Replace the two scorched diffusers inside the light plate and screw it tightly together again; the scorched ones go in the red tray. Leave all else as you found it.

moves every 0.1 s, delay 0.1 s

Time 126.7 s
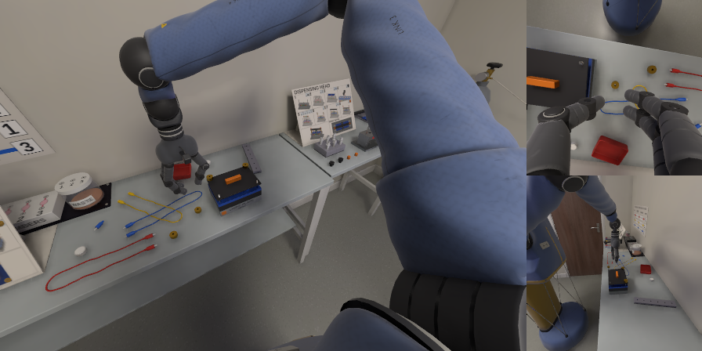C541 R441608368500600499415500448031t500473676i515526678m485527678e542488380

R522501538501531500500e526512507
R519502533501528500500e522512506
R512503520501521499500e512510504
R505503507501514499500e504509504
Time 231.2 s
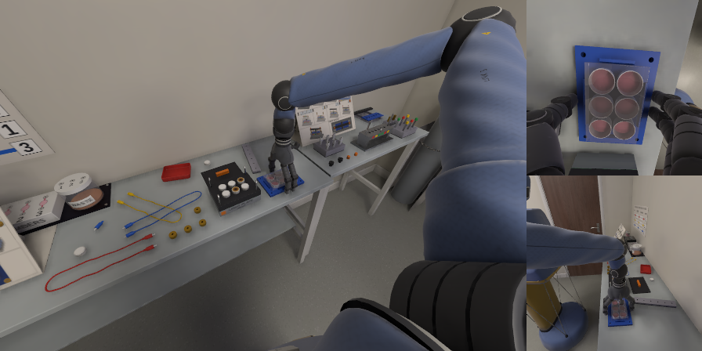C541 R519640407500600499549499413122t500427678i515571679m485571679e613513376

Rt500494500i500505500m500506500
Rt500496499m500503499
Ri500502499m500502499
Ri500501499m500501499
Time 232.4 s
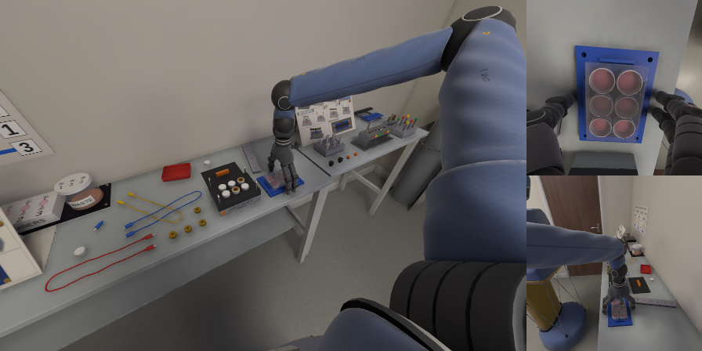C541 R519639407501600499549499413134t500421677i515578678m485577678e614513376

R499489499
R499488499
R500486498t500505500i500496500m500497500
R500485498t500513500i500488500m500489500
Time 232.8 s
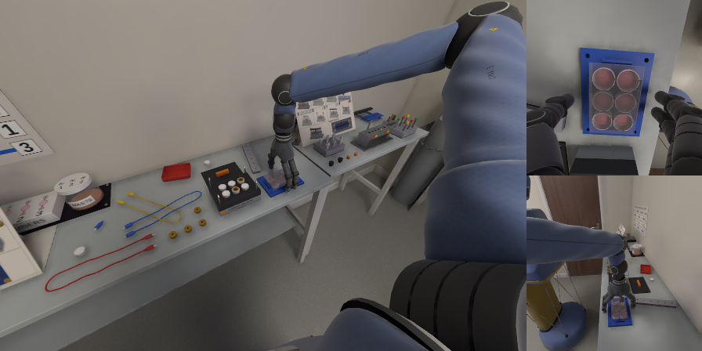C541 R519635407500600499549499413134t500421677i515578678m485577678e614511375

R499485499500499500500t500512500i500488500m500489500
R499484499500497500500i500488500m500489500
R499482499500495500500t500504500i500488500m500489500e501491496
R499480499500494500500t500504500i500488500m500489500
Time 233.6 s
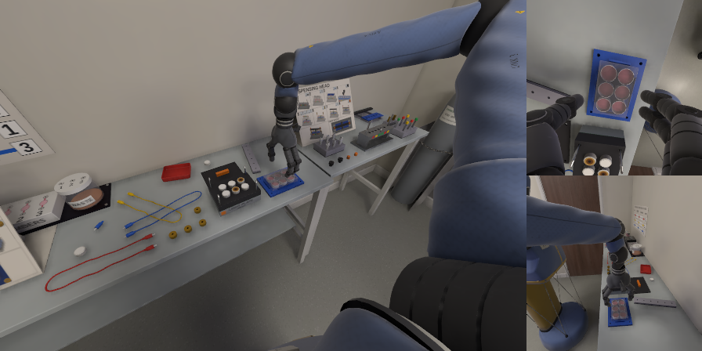C541 R519620407500600500560500420092t500438677i515552678m485553678e616504371

R495475498500489500500t500509500i500487483m500488486e497488496
R488482495500489500500t500509499i500489487m500488485e491488499
R480488493500489500500t500511491i500490492m500489489
R477492492500489499500t500512487i500490498m500490495
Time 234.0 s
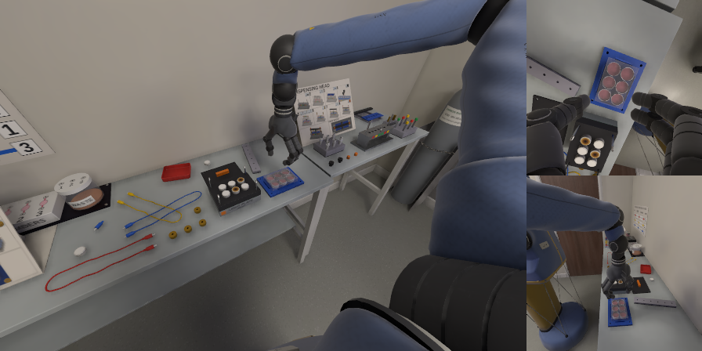C541 R516610406500600500572500431064t500449677i515535663m485536665e614498369

R477493492500489500500t500512484i500494499m500492499
R476495491500489500500t500511489i500495499
R476498491500490500500t500508494
R475499491500490500500t500506499i500499500e481494506
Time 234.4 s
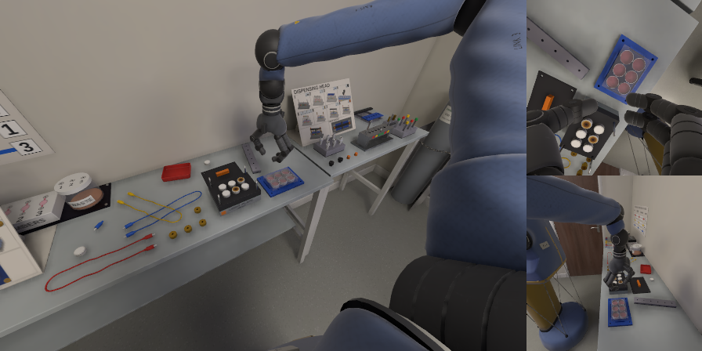C541 R506608403501600500583499445039t500465660i515526660m485526660e605495372

R475498491500490501500t500505500
R475498491500491501500t500494503i500499500m500499499
R476499491500490500500t500503500i500499500m500500499
R476499491500490500500i500499500
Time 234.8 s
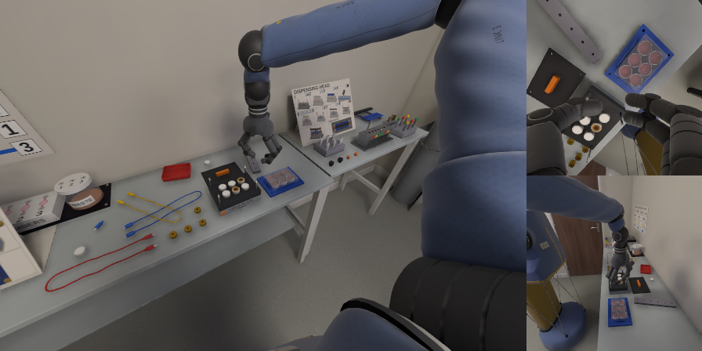C541 R495608399501600500591500458032t500470659i515525660m485525660e596492375

R476499491500490500500i500501500
R478503492500490500500i500501500e481500506
R480508492500489501500e483500505
R481510493500488501500e484503506
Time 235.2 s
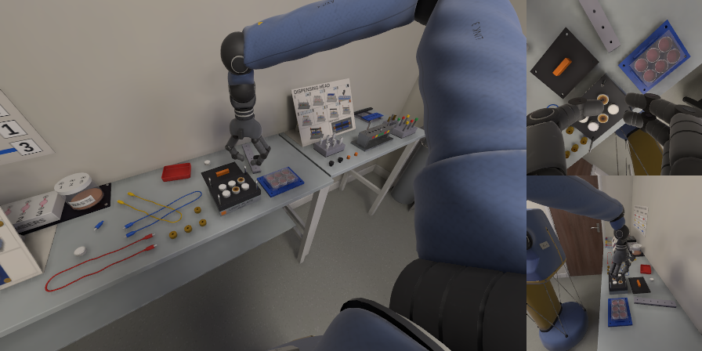C541 R486608396501600500596499471029t500473659i515525660m485525660e586491377

R483510493500489500500
R490512495500492500500
R497513498500495501500
R500513499500496501500
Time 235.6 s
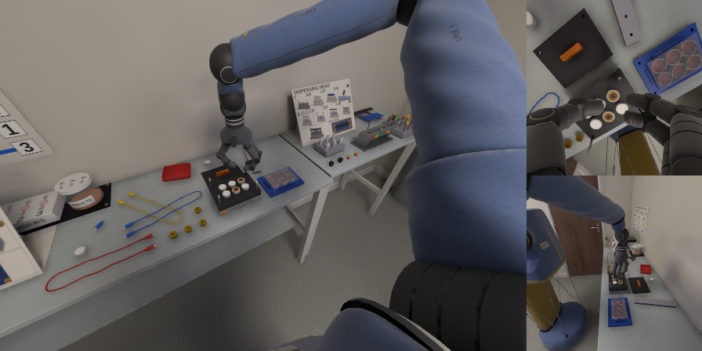C541 R479615394501600500599499488029t500473659i515525660m485525660e579492380

R500513498500497500500
R499511498
R499508499
R499507499
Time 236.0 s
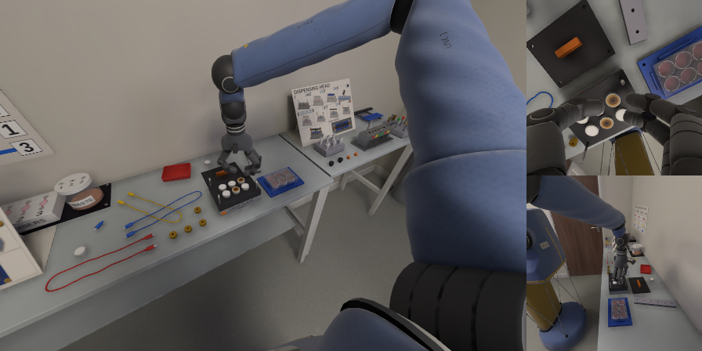C541 R478621394501600500600499493029t500473659i515525660m485525660e578495381

R500507498
R500504498
hold
hold
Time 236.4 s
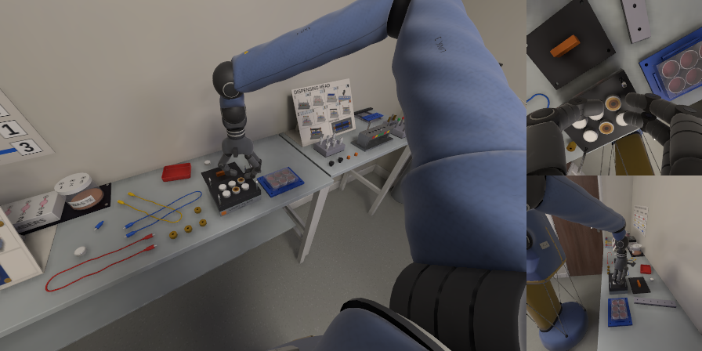C541 R478624394501600500600499493029t500473659i515525660m485525660e578497382

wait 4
R500500499
R499502499
R499503499
R499503499
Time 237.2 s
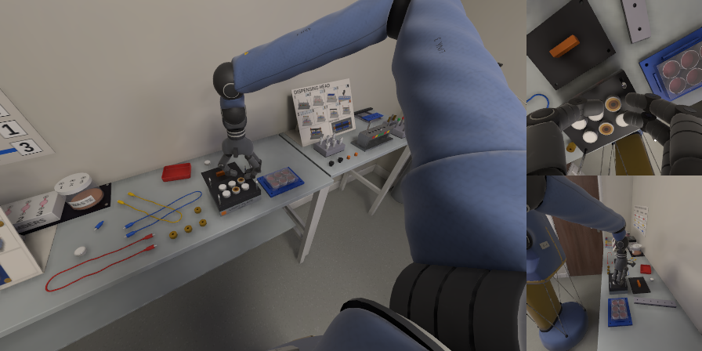C541 R478625394501600500600499493029t500473659i515525660m485525660e578498383

R499503498
R499503498e500502501
R499503499e500502501
R499503499e500505502
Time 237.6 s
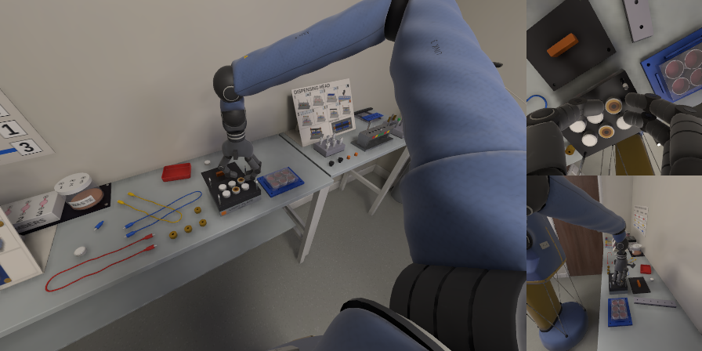C541 R478627394501600500600499493029t500473659i515525660m485525660e577498383

R500503499e501504502
R500503499
R499502498
hold
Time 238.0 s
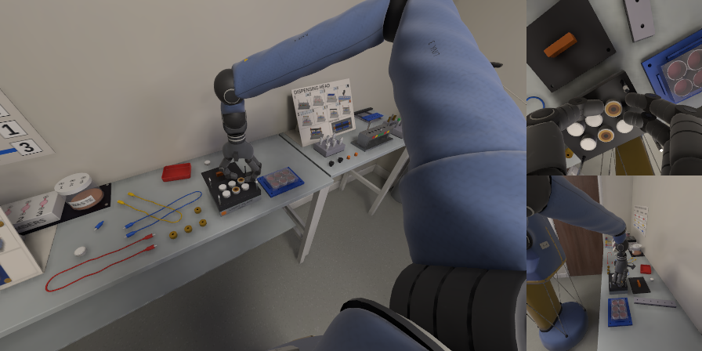C541 R478629394501600500600499493029t500473659i515525660m485525660e577499383

hold
hold
R500499499t500505500i500495500m500496501
hold
Ri500495500m500495500
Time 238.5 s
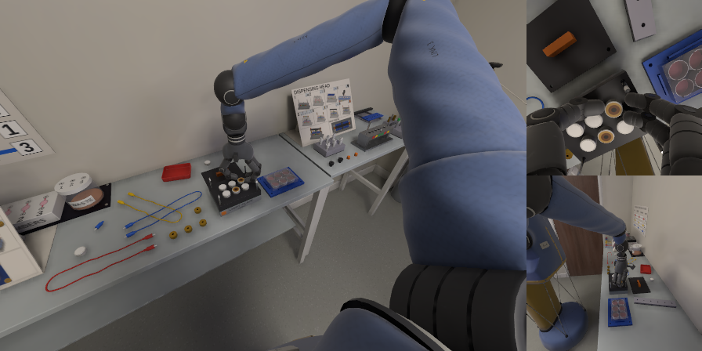C541 R478629394501600500600499493026t500475659i515524660m485524660e576499384

Rt500503500i500495500m500495500
Rt500499499i500500499m500499499
Rt500501498i500499499m500498498
Rt500502498i500499499m500497498
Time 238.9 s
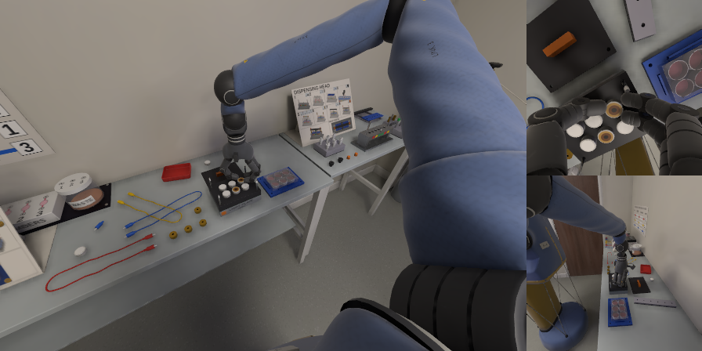C541 R478629394501600500600499493021t500477659i515519660m485521661e576499384

R499500499
Rt500503499i500498500m500496499
R500500498
hold
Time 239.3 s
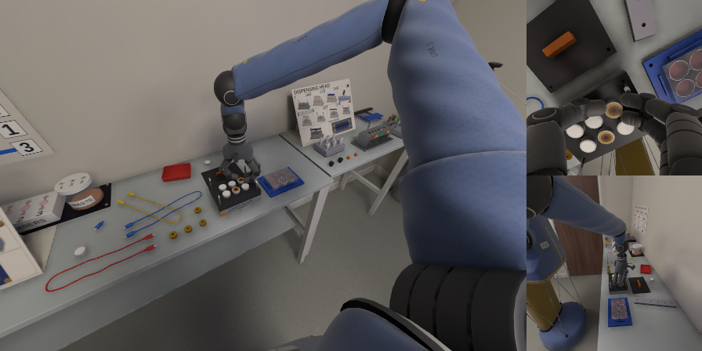C541 R478629394501600500600499493020t500477658i515518659m485521660e576500384

Rt500504499i500499500
Rm500495499
hold
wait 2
R499493499
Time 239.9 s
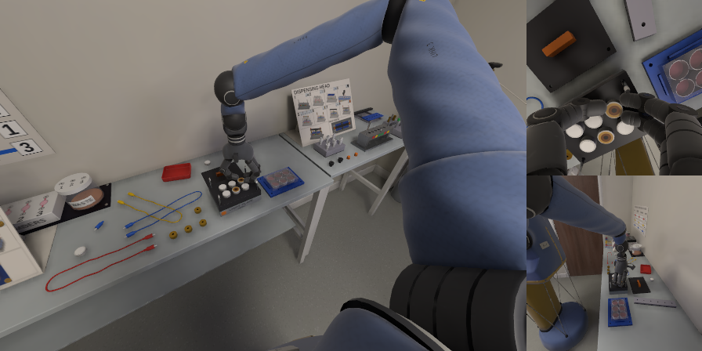C541 R478630394501600500600499493019t500477659i515517659m485521660e576500384

R499486499
R499480499
R499478498
R499478499500505500500
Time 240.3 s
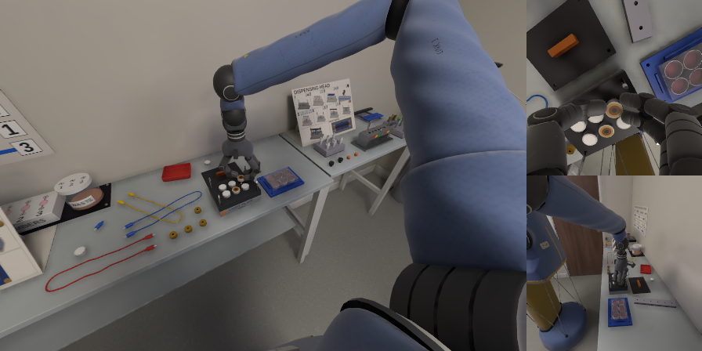C541 R478626394501600500600499493019t500478659i515517659m485522661e577497382

R497479500500513500500
R488480504500522500500e493495499
R477481508499529500500e482497502
R465487512499533500500e470502506
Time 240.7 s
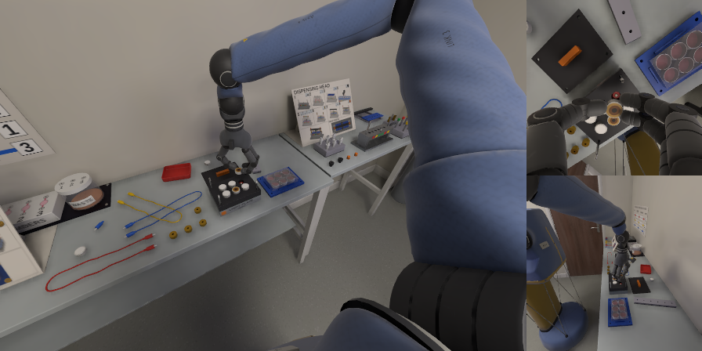C541 R476616395500600500596500473019t500478659i515517659m485522661e577494381

R456494515499534500500
R453498516500534500500
R454499516500534501500
R455498515501534501500
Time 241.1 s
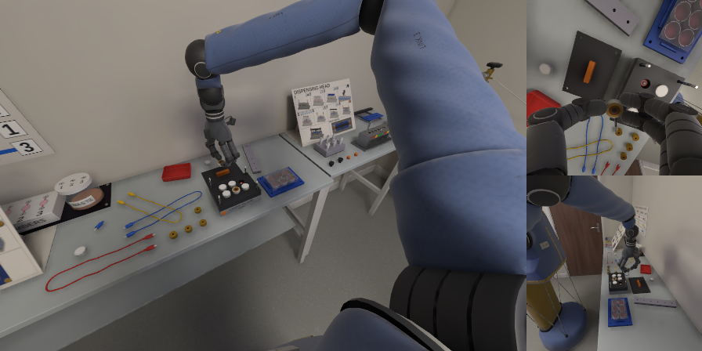C541 R458612401500600498570498429019t500478659i515517659m485522661e561496384

R455498515501534501500e458503501
R454499516501534501500e456497497
R453498516501534501500e457506499
R454498516501534502500e460516502
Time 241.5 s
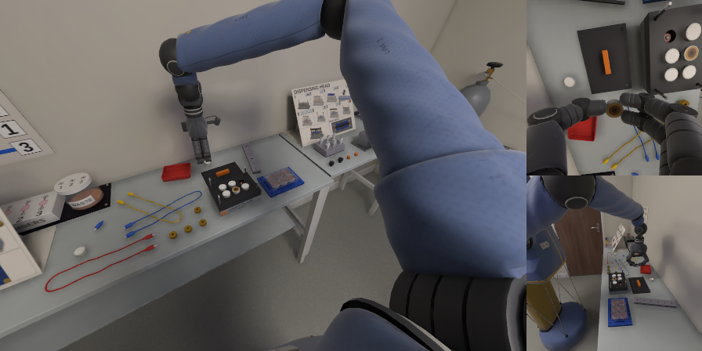C541 R438612409498600498525498403019t500478659i515517659m485522661e542498385

R455499516502534502500e459516500
R455499516502534501500e454506493
R454500515502534501500e452506491
R457502513502534501500e456516494
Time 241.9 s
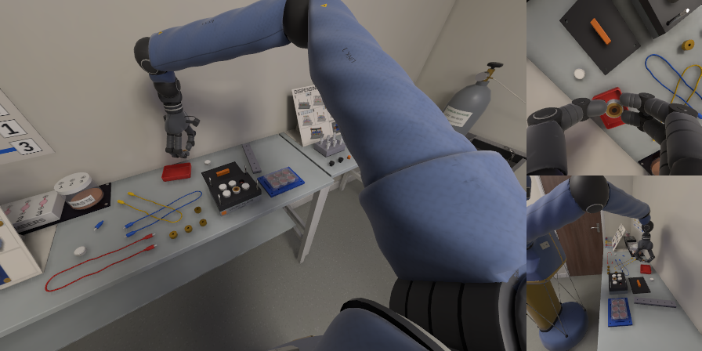C542 R418612417496600499472498404019t500478659i515517659m485522661e523501383

R463508512502535501500e460518494
R473518510502535501500e467518495
R481527506502534501500e477526500
R490534503502532501500e487532505
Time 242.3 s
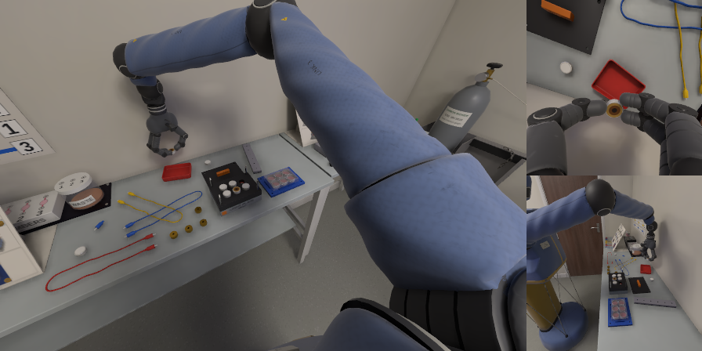C541 R402617423497600502427499432019t500478659i515517659m485522661e505508380

R497538500502530501500e492533507
R500531499502523501500t500503499m500494497
R500520498502515501500
R500509498501507500500
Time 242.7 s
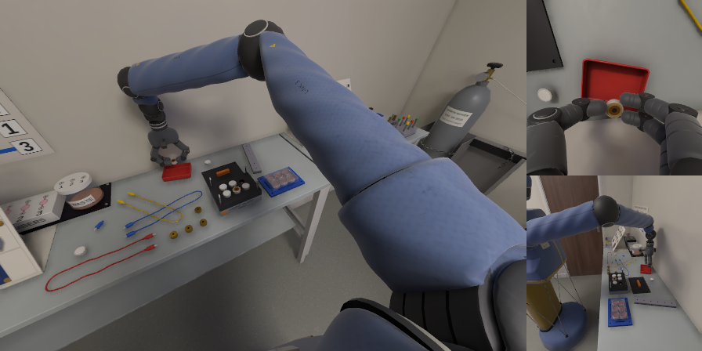C541 R399632424498600505405499470019t500478659i515517659m485522661e501520382

hold
hold
hold
hold
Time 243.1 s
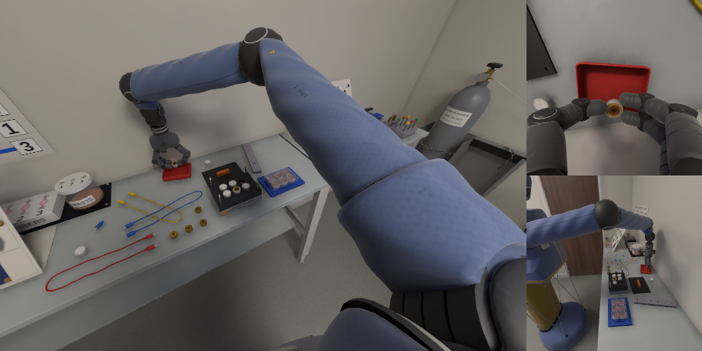C541 R399635424498600506403500476019t500477659i515517659m485521661e501522383

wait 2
R500499498
R500501497
R500503497
R499504497
